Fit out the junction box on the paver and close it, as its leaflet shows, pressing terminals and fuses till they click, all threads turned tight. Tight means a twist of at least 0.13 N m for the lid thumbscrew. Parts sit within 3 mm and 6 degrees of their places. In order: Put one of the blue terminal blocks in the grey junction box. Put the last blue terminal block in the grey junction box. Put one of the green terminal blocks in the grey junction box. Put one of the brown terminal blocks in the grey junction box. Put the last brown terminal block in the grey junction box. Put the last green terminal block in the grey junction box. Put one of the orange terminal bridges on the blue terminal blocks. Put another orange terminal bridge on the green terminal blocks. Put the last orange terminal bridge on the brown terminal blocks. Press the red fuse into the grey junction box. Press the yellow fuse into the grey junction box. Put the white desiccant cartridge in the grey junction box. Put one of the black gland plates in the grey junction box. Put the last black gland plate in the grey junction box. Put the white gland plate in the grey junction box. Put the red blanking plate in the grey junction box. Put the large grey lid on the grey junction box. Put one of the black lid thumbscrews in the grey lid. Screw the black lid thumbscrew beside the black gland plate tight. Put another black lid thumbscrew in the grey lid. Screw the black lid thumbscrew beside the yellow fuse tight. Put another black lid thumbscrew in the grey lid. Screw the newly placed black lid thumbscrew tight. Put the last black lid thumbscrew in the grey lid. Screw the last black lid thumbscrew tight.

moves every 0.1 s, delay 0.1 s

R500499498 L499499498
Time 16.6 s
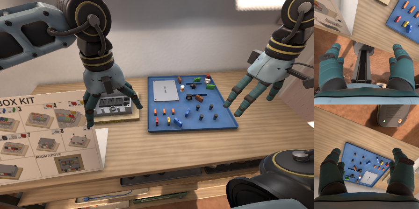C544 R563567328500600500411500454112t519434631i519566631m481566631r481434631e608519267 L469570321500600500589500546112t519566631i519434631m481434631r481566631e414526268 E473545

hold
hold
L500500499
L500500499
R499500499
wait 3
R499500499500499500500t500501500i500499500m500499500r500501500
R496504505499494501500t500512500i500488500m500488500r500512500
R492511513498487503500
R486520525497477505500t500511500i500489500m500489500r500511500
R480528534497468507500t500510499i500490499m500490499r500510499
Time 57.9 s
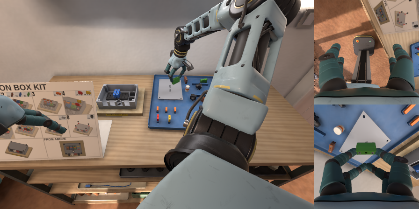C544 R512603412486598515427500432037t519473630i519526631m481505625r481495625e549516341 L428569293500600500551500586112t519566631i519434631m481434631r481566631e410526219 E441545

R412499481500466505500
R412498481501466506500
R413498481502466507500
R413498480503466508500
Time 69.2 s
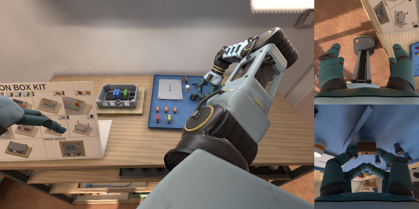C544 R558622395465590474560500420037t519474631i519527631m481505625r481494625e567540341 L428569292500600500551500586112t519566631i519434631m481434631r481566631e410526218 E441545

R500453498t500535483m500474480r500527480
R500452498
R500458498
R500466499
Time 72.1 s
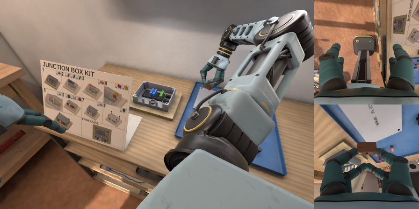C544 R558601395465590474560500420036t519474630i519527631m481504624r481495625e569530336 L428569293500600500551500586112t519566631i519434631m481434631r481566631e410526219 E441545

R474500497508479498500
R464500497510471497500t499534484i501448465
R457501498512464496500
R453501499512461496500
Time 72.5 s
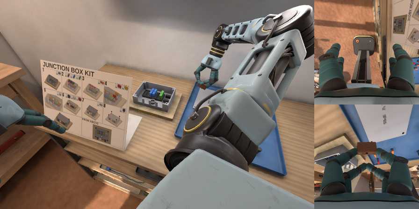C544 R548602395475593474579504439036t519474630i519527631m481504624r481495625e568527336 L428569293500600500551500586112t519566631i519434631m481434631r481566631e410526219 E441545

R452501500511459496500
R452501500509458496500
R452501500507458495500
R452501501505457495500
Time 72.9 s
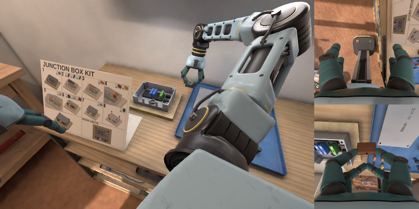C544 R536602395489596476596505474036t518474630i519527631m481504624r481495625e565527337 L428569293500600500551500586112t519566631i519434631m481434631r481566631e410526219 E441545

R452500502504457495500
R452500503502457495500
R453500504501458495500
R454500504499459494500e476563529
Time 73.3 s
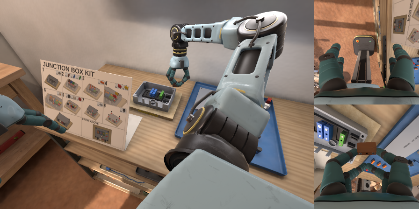C544 R521603396506597478598499520036t518474630i519527631m481504624r481495625e560532344 L428569293500600500551500586112t519566631i519434631m481434631r481566631e410525219 E441545

R462501504498465495500e474591526
R470501503497473496500e471585520
R475500503497478497500e469558514
R474499501497480496500e467525512
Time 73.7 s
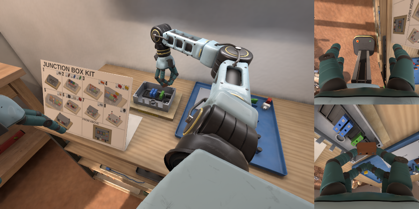C544 R510603398519596480583496556036t518474630i519527631m481504624r481495625e551557352 L429569292500600500551500586112t519566631i519434631m481434631r481566631e410525218 E441545

R470498501497477496500e464505513
R468498503496475495500e462494512
R468498505495473495500e458489512
R466499506494471494500e453488510
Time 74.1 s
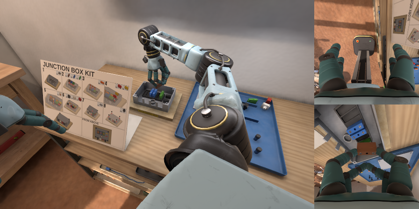C544 R502604399527594481568495573036t518474630i519527631m481504624r481495625e543559355 L428569292500600500551500586112t519566631i519434631m481434631r481566631e410525219 E441545

R463501507492469494500e446488508
R467505506493472494500
R474509505495479496500
R485510502497487497500
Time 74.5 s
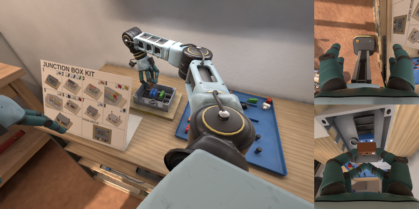C544 R491605401538591483543499590036t518474630i519527631m481504624r481495625e528556358 L429569292500600500551500586112t519566631i519434631m481434631r481566631e411525218 E441545

R493509500
hold
hold
hold
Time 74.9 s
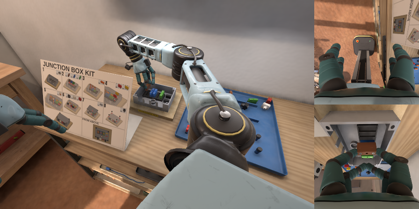C544 R488608402541590484535500594036t518474630i519527631m481504624r481495625e522556358 L429569292500600500551500586112t519566631i519434631m481434631r481566631e411525219 E441545

R500500498
hold
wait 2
R501505499501499500500
R501512500502499499500
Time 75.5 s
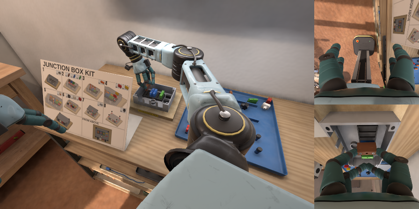C544 R488608402541590485535500594036t518474630i519527631m481504624r481495625e522556358 L429569292500600500551500586112t519566631i519434631m481434631r481566631e411525219 E441545

R501519500
R500522499502500499500
R500520499
R500516498
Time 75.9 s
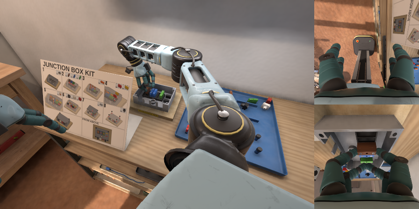C544 R488614402543589486534498594036t518474630i519527631m481504624r481495625e522558357 L429569292500600500551500586112t519566631i519434631m481434631r481566631e411525219 E441545

hold
R501504498
Rt500534485i499448464
hold
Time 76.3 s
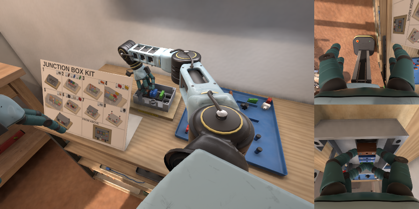C544 R488617402543590487535497594036t518474630i519527631m481504624r481495625e521559357 L429569292500600500551500586112t519566631i519434631m481434631r481566631e411525219 E441545

hold
R501503498
R501505498
R501508498
R501510499
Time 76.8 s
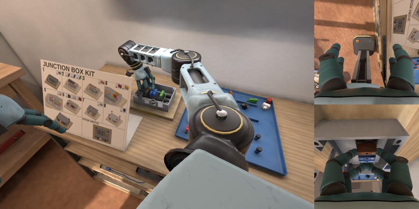C544 R488617402542590487535497594036t518474630i519527631m481504624r481495625e521559358 L429569293500600500551500586112t519566631i519434631m481434631r481566631e411525219 E441545

hold
hold
R501508498t501535483i500448467
hold
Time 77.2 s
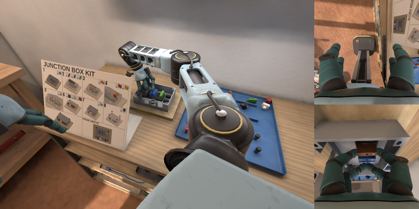C544 R488618403542590487535497594036t518475630i519527631m481504624r481495625e521560358 L429569293500600500551500586112t519566631i519434631m481434631r481566631e411526220 E441545

hold
hold
R501502499
R501497499t500526490i500457479m500479486r500521486
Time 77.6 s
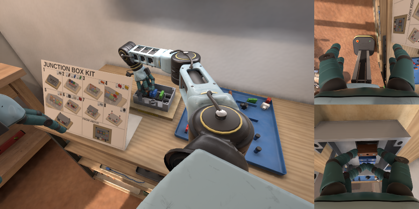C544 R488618403542590488535497594036t518476629i519528631m481504624r481495625e521560359 L428569293500600500551500586112t519566631i519434631m481434631r481566631e410526220 E441545

R501496499t500509498i500484496m500492496r500508496
Rt500499500i500501500m500501500r500499500
Rt500497500i500504500m500503500r500497500
Rt500496500i500505500m500505500r500496500
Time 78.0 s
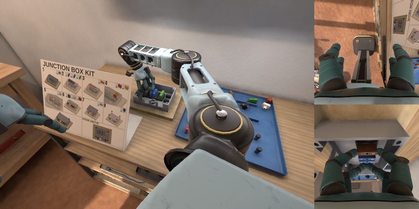C544 R488617402542590487534497594040t518473630i519529631m481506625r481493626e521559357 L429569293500600500551500586112t519566631i519434631m481434631r481566631e411525219 E441545

Rt500492501i500508500m500519504r500482504
Rt501492501i500506500m500521505r500480505
Rt501497501i500500499m500520505r500481505
Rt501501500r500487502
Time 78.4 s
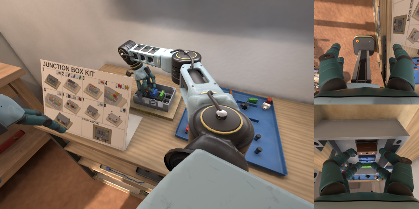C544 R488617402542590487535497594055t518465631i519536631m481522629r481478629e521559357 L429569292500600500551500586112t519566631i519434631m481434631r481566631e411525219 E441545

Ri500497500m500507501
R501498499i500498500m500504501
R501491499
R502484499t500498500i500502500m500504500r500496500
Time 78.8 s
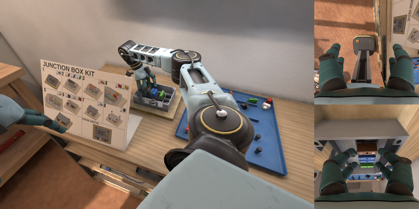C544 R488617402542590487535497594050t519467631i519533631m481531631r481469631e521559357 L429569292500600500551500586112t519566631i519434631m481434631r481566631e411525219 E441545

R510475498
R521471498m500503500
R541475499500499500500
R560482500
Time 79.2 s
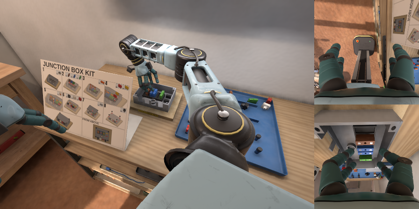C544 R492610402542590487534497594053t519465631i519535631m481534631r481466631e525557358 L429569292500600500551500586112t519566631i519434631m481434631r481566631e411525219 E441545

R574490500499499500500
R580495500499499500500
R582498500
R582499500499498500500
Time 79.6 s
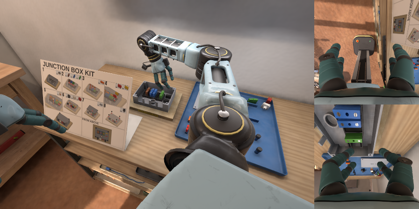C544 R513607403542590488533498594053t519465631i519535631m481535631r481465631e541555356 L429569292500600500551500586112t519566631i519434631m481434631r481566631e410525219 E441545

R582499500
R583498500499498500500
R583498500
R583498500
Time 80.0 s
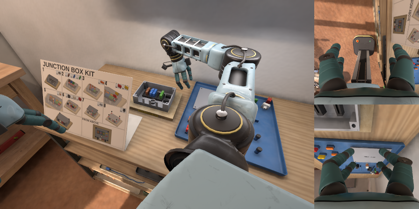C544 R538607404542590487531499595053t519465631i519535631m481535631r481465631e558553349 L428569292500600500551500586112t519566631i519434631m481434631r481566631e410525219 E441545

R582499500500499500500e532496477
R582499500500498500500e527498479
R582499500
R583500499499498499500
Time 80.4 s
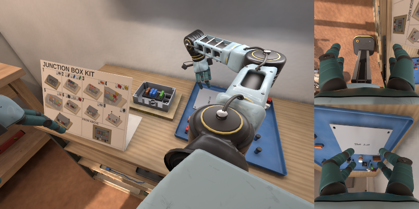C544 R563607405542590488530499595054t519465631i519535631m481535631r481465631e569551342 L428569292500600500551500586112t519566631i519434631m481434631r481566631e410526219 E441545

R583500500
R582502500500498499500
R578509500e505502496
R570517500e500506501
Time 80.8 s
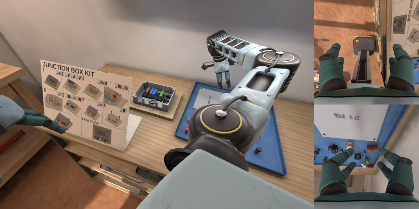C544 R588608406542590487528501596054t519465631i519535631m481535631r481465631e574550337 L428569293500600500551500586112t519566631i519434631m481434631r481566631e410526219 E441545

R552523499e497508505
R533524499501498499500e496508505
R516519499
R506513499
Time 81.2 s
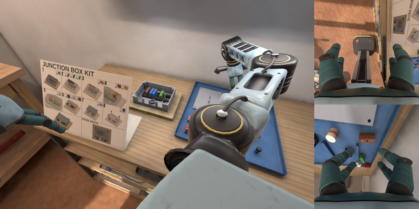C544 R604614406542590488527501596054t519465631i519535631m481535631r481465631e573551337 L428569293500600500551500586112t519566631i519434631m481434631r481566631e410525219 E441545

R502506499500500500500
hold
hold
hold
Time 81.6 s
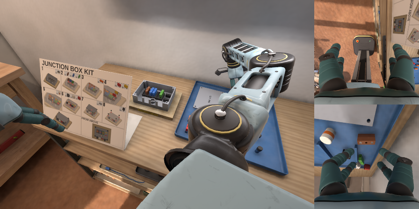C544 R605616406542590488527500596054t519465631i519535631m481535631r481465631e573551338 L428568293500600500551500586112t519566631i519434631m481434631r481566631e410525219 E441545

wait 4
R499499498
hold
hold
hold
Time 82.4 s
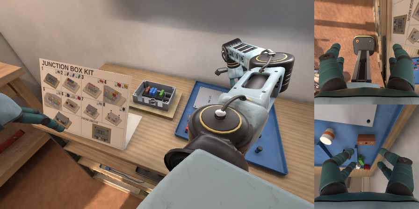C544 R605616406542590488527500596054t519465631i519535631m481535631r481465631e573551338 L428568293500600500551500586112t519566631i519434631m481434631r481566631e410525219 E441545

R499505498e498497502 Le499496501
R498510497501501500500
R498515497
R499516498
R499515498
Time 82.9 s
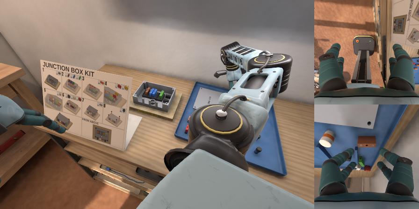C544 R604621406542590488528500596054t519465631i519535631m481535631r481465631e572553338 L428570292500600500551500586112t519566631i519434631m481434631r481566631e410526219 E441545

R500512499
hold
hold
hold
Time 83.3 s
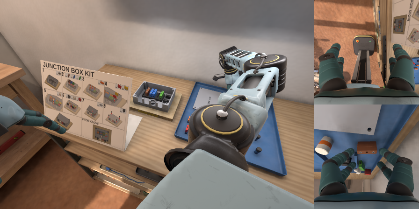C544 R604625406542590488528500596054t519465631i519535631m481535631r481465631e572554339 L428570292500600500551500586112t519566631i519434631m481434631r481566631e410526219 E441545

Rt500506500i500494500m500494500r500506500
R500499498t500504500i500495500r500505500
Rt500515497i500477495m500477495r500522495
Rt500505500i500495500m500495500r500505500
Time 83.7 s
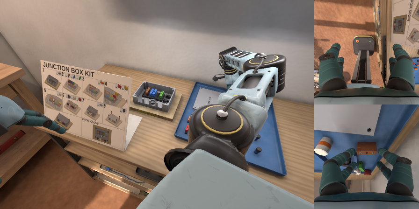C544 R604625406542590488528500596047t519469631i519532631m481532631r481468631e571554339 L428570292500600500551500586112t519566631i519434631m481434631r481566631e410526219 E441545

Rt500499501i500501501m500497501r500503501
Rt500510499i500485497m500490498r500509499
Rt500523492i500465486m500471487r500529488
Rt500532486i500454475m500459475r500540477
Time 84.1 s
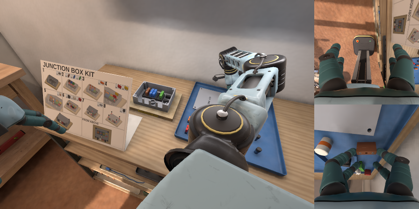C544 R604625406542590488528500596041t519471631i519528631m481523631r481477630e572554339 L428570293500600500551500586112t519566631i519434631m481434631r481566631e410526219 E441545

Rt500526490i500461481m500474485r500526486
Rt500518494i500469487m500493497r500507497
Rt499511497i500478492m500502501r500498501
Rt499508498i500483495m500507503r500493503
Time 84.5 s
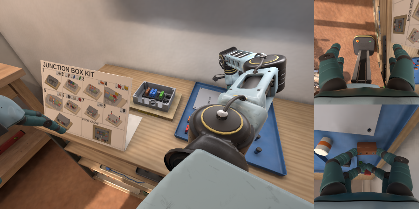C544 R604625406542590488528500596037t519474630i519527631m481505624r481494625e571554339 L428570293500600500551500586112t519566631i519434631m481434631r481566631e410526219 E441545

Rt500505500i500488497m500510504r500490504
Rt500504500i500490498m500510504r500490504
Rt500506499r500493502
R500498498t500512497i500482495m500496498r500504498
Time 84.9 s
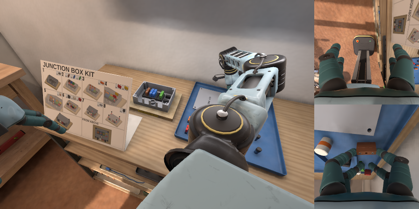C544 R604625406542590488528500596039t519472631i519527631m481513628r481486628e571554339 L428570292500600500551500586112t519566631i519434631m481434631r481566631e410526219 E441545

R500491498t500522492i500467486m500479489r500521489
R499482498t500533485i500453472m500465476r500535477
R496468498i500452470m500470479
R490458498t500535485i500449468m500474482r500526482
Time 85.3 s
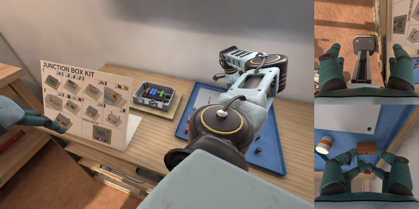C544 R604622406542590488528500596037t519474630i519527631m481504624r481494624e573552338 L428570292500600500551500586112t519566631i519434631m481434631r481566631e410526218 E441545

R473451498t500534485
R455451498500501500500e503490497
R436460498e499496501
R425471498500502500500
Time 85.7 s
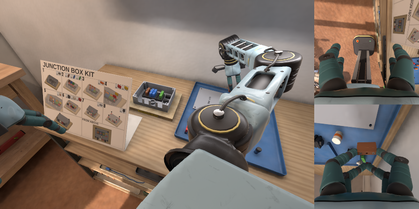C544 R598610406542590488528500596037t518474630i519527631m481504624r481494625e574549336 L428570292500600500551500586112t519566631i519434631m481434631r481566631e410526219 E441545

R418483497499502500500
R415491497499502500500
R414496497499502500500
R413498497
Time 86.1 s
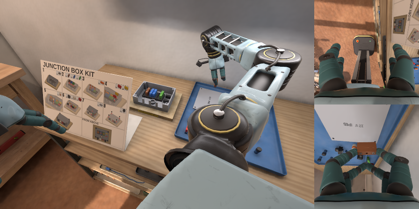C544 R574603405542590488529499596037t518474630i519527631m481504625r481494625e572549338 L428570293500600500551500586112t519566631i519434631m481434631r481566631e410526219 E441545

R412499497500502501500
R412500497500502501500
R413500497500502501500
R413500496499502500500
